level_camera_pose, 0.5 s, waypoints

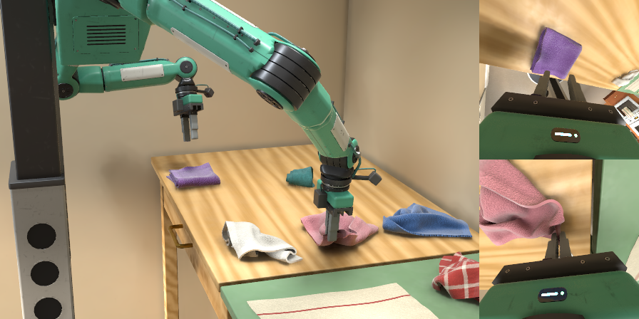R 213 656 1513, -3 100 6, 26 7 -96, 5. L -150 574 2076, 9 92 -38, 53 -37 -76, 38. Base. Camera 846, 0 30 95, 100 0 0
R553664628497600506526507404005 L462643769509592462553463424038 B500500500

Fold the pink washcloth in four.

R554646632496600504537505407005 L466640768510586451568458440043
